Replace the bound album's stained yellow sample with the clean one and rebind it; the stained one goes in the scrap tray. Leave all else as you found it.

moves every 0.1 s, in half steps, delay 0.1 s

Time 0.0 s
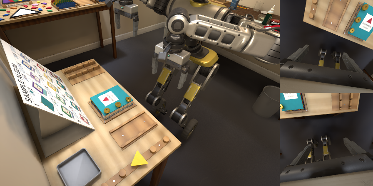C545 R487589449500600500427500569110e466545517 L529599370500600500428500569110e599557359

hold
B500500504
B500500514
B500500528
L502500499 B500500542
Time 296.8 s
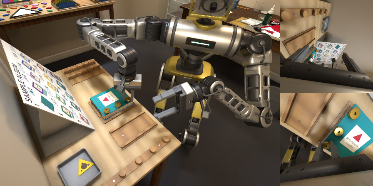C545 R492635376500600499406500535023e444580431 L518611343408529472476405481110e629634354

R498500501500622500500
R498500501500622500500
R498500501502622499500
R497500499502624499500
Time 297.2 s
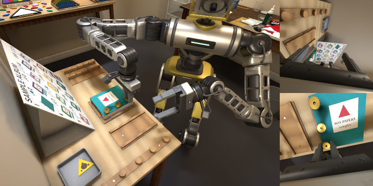C545 R492635376500600499458501591023e444580431 L518611343408529472476405481110e629634354

R497500499500624500500e502496499
R498500501501622502500
R498500501501622502500
R498500501501622502500
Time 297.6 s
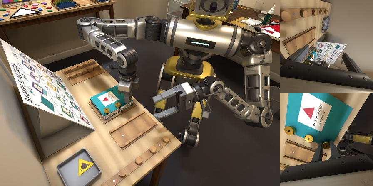C545 R492635376500600500545500589023e444579431 L518611343408529472476405481110e629634354

R498500501500622500500e502496499
R498500501502622499500
R498500501502622499500
R500500500502622499500
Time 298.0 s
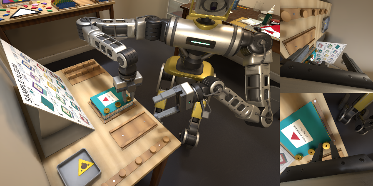C545 R492635376500600500598500520023e444579431 L518611343408529472476405481110e629634354

R500500500500622500500
R500500500500622500500e500494500 Le499500498
R500500500500622500500
R500500500500622500500
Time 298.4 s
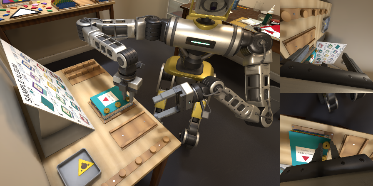C545 R492635376500600500570500428023e444579431 L518611343408529472476405481110e629634354

R500500500502622499500
R500500500502622499500
R500500500500622500500e501496502
R500500500500622500500 Le496506501
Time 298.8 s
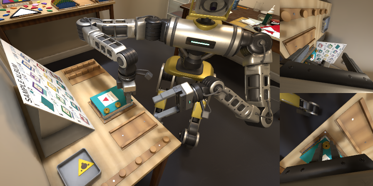C545 R492635376500600500499500400023e444579431 L518611343408529472476405481110e629634354

R500500500500596500500
R500500500500548500500
R500500500500514500500
hold
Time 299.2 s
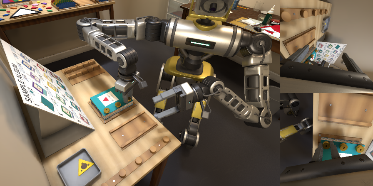C545 R492635376500600500447500415023e444580431 L518611343409529472475405481110e628634354

hold
R500500500500500500510
R500500500500500500508
hold
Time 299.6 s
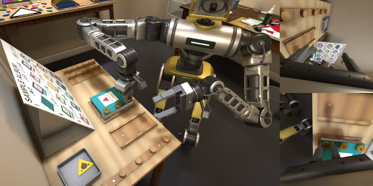C545 R492635376500600500446500416033e444580431 L518611343408529472476405481110e628634354

hold
R500500500500472500500e502492499
R500500500500424500500
R500500500500390500500
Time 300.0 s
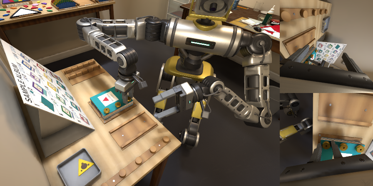C545 R492635376500600500459500409031e444579431 L518611343408529472475405481110e628634354

R500500500500380500500
R500500500500378500500
R500500500500378500500e499496503
R500500500500378500500
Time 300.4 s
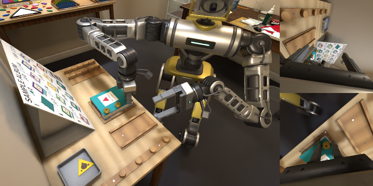C545 R492635376500600500544500410031e444579431 L518611343408529472476405481110e628634354

R500500500500378500500
R500500500500378500500
R500500500500378500500
R500500500500378500500e501494502
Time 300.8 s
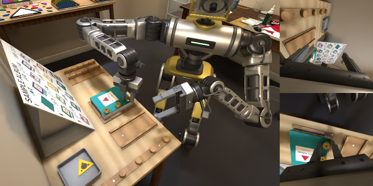C545 R492635376500600500598500479031e444580430 L518611343408529472476405481110e629634354

R500500500500378500500
R500500500500378500500
R500500500499378498500
R500500500499378498500
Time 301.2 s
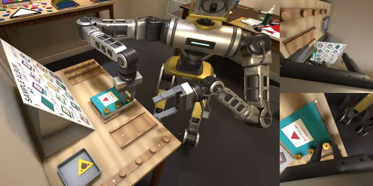C545 R492635376499600500578500563031e444579430 L518611343409529472475405481110e628635354

R500500500500378500500
R500500500500378500500e502494499
R500500500500378500500
R500500500500378500500
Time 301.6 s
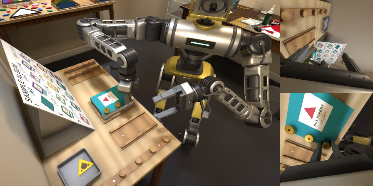C545 R492635376500600500488500599031e444579431 L518611343408529472476405481110e628634354

R500500500500378500500
R500500500500378500500
R500500500500378500500e502496499
R500500500500378500500
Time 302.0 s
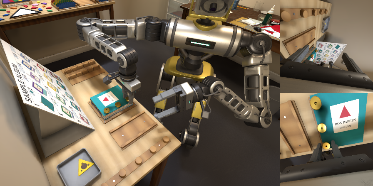C545 R492635376500600500421500562031e444579431 L518611343408529472476405481110e628634354

R500500500500378500500
R500500500500378500500
R500500500500378500500
R500500500500406500469e502496499
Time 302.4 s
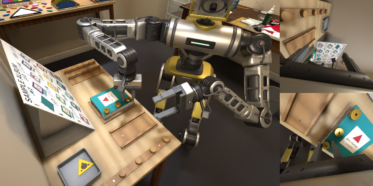C545 R492635376500600500403500477031e444580431 L518611343408529472476405481110e628634354

R500500500500452500500
hold
hold
R500500500500528500500
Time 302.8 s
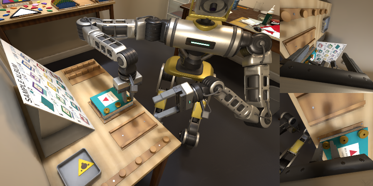C545 R492635376500600500415500447023e444579431 L518611343408529472476405481110e628634354

R500500500500576500500
R500500500500610500500
R500500500500620500500
R500500500500622500500e501494502
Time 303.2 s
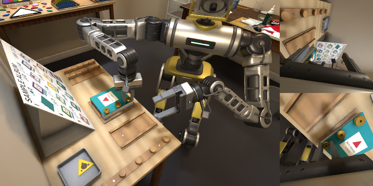C545 R492635376500600500400500502023e444580431 L518611343408529472476405481110e628634354

R500500500500622500500
R500500500500622500500
R498500501500622500500
R498500501500622500500
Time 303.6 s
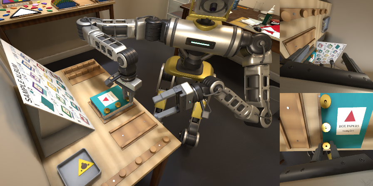C545 R492635376500600500439500579023e444580431 L518611343408529472476405481110e628634354

R498500501500622500500e501496502
R499500498500622500500
R500500500500622500500
R498500501500622500500
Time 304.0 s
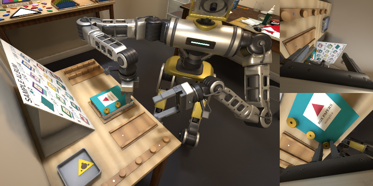C545 R492635376500600500524500597023e444579430 L518611343408529472476405481110e629634354

R498500501500622500500
R498500501500622500500e503494501
R498500501500622500500
R500500500500622500500
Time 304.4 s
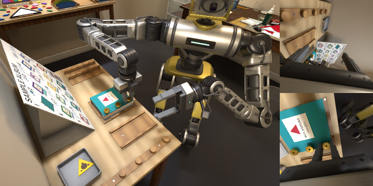C545 R492635376500600500595500532023e444579430 L518611343409529472475405481110e629634354

R500500500500624500500
R500500500500624500500
R500500500500622500500e502496499
R500500500500622500500
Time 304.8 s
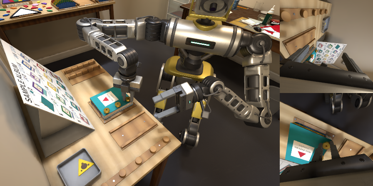C545 R492635376500600500589500455023e444579430 L518611343408529472475405481110e628634354

R500500500500622500500
R500500500500622500500
R500500500500622500500e499498503
R500500500500622500500
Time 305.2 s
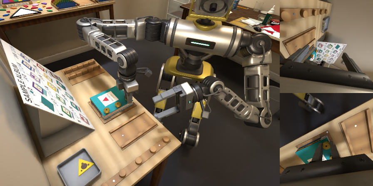C545 R492635376500600500521500402023e444579430 L518611343408529472476405481110e628634354

R500500500500622500500
R500500500500596500500
R500500500500548500500
hold
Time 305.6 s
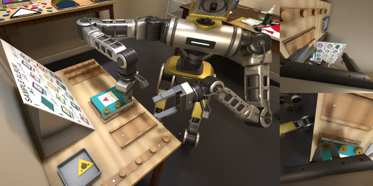C545 R492635376500600500448500415023e444580431 L518611343408529472476405481110e629634354

hold
hold
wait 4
R500500500500500500510
R500500500500500500508
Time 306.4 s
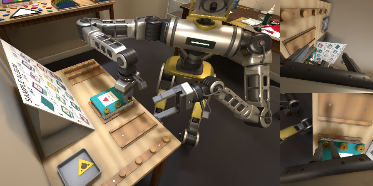C545 R492635376500600500447500416025e444580431 L518611343408529472476405481110e629634354

hold
hold
R500500500500474500500
R500500500499428498500e500494500 Le499500498
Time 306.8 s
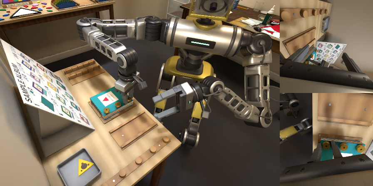C545 R492635376500600500459500409031e444580431 L518611343408529472476405481110e629634354

R500500500499394498500
R500500500500384500500
R500500500500382500500
R500502500500382500500
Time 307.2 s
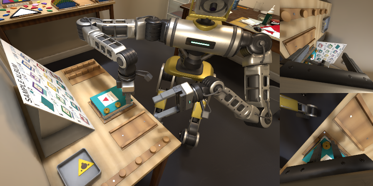C545 R492635376500600500531500405031e444580431 L518611343408529472475405481110e629634354

R500502500498382501500e501498502
R500500500498382501500
R500498500500382500500
R500500500500382500500
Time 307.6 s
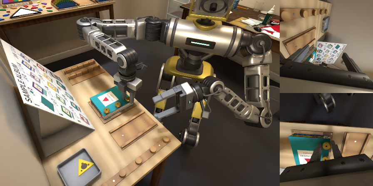C545 R492635376500600500593500462031e444580430 L518611343409529472475405481110e629634354

R500500500500382500500e502496499
R500500500500382500500
R500500500500380500500
R500500500500380500500
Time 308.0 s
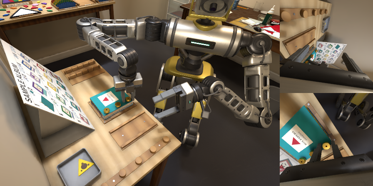C545 R492635376499600500588500547031e444579430 L518611343409529472475405481110e628634354

R500500500500382500500e499498503
R500500500500382500500
R500500500500382500500
R500500500500382500500
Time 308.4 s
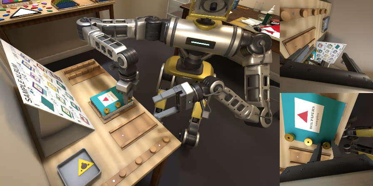C545 R492635376499600500521500598031e444580430 L518611343408529472476405481110e629634354

R500500500500382500500e501496504
R500500500500382500500
R500500500500382500500
R500500500500382500500
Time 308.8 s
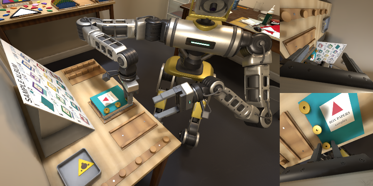C545 R492635376500600499431500572031e444579431 L518611343409529472475405481110e629634354

R500500500500408500469
R500500500500454500500
hold
hold
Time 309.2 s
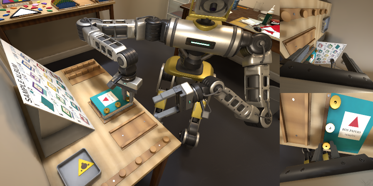C545 R492635376500600499412500547023e444580431 L518611343408529472476405481110e629634354

R500500500500526500500
R500500500500572500500e502494499
R500500500502606499500
R500500500502616499500
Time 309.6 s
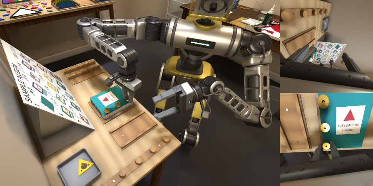C545 R492635376500600499441500581023e444579431 L518611343408529472476405481110e629634354

R500500500500618500500
R500500500500618500500e502496499
R500500500500618500500
R500500500500618500500
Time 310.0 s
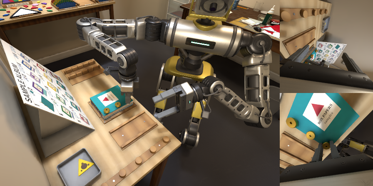C545 R492635376500600500524500597023e444579431 L518611343408529472476405481110e629634354

R500500500500620500500
R500500500500620500500
R500500500500618500500e502496499
R500500500500618500500
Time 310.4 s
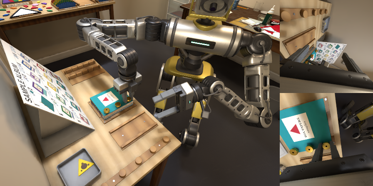C545 R492636376500600500590500544023e444579431 L518611343408529472476405481110e629634354

R500500500502618499500
R500500500500618500500
R500500500500620500500e501494502
R498500501500620500500
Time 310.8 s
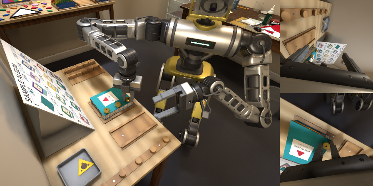C545 R492636376500600500592500461023e444579430 L518611343409529472475405481110e629634354

R498500501502620499500
R498500501502620499500
R498500501500622500500
R498500501501622502500
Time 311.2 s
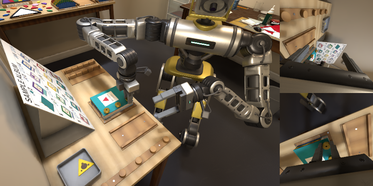C545 R492636376500600500519500402024e444580431 L518611343408529472476405481110e629634354

R500500500503622501500e498498501
R500500500502620499500
R500500500500594500500
R500500500500548500500
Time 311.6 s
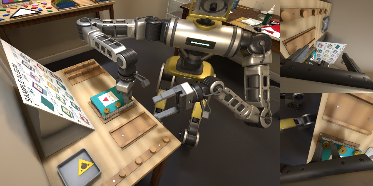C545 R492636376500600500452500412024e444580431 L518611343408529472476405481110e629634354

hold
hold
R500500500500502500517
hold
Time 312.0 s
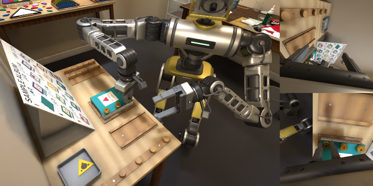C545 R492636376500600500447500415023e444580431 L518611343408529472476405481110e629634354

hold
hold
R500498500
R500484500
R501464502500500500507
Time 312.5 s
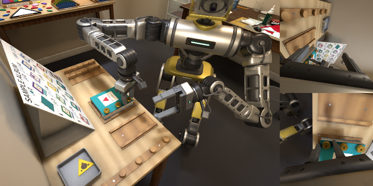C545 R492635376500600500447500415040e444579431 L518611343408529472476405481110e629634354

R503440508
R505422515500498500523e502468506
R509416526500482500500
R513422536500462500509
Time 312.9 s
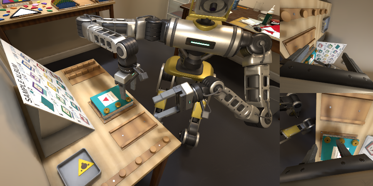C545 R493621378500600500448500414070e445574432 L518611343408529472475405481110e629634354

R511442532500454500500
R508460523500456500500
R504480511502472499500
hold
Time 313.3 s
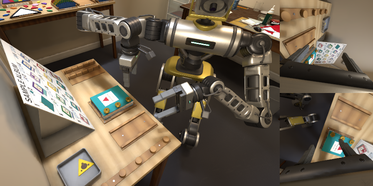C545 R495610384500600499477499403079e445572434 L518611343408529472476405481110e628634354

R500500500
R500500500500500500500
hold
hold
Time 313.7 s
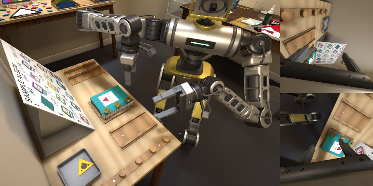C545 R495610384500600500479500402079e445572434 L518611343408529472476405481110e628634354

hold
hold
hold
hold
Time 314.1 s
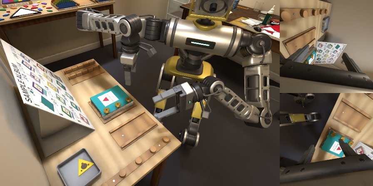C545 R495610384500600500479500402079e445572434 L518611343408529472476405481110e628634354

hold
hold
hold
hold
